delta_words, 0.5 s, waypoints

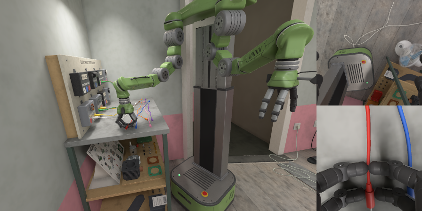R -206 350 784, 0 100 0, 100 0 -8, 0, tips 18 -8 131, 18 7 132, -18 13 130, -18 -13 130. L 423 198 490, 0 100 1, -86 0 -51, 126, tips 18 74 147, 18 -74 147, -18 -74 147, -18 74 147. Base. Camera 1199, -2 28 96, 100 7 0

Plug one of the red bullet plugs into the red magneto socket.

R up 14 tipaway 0t500518485i500472476m500472480r500528480 L right 0 B500500500
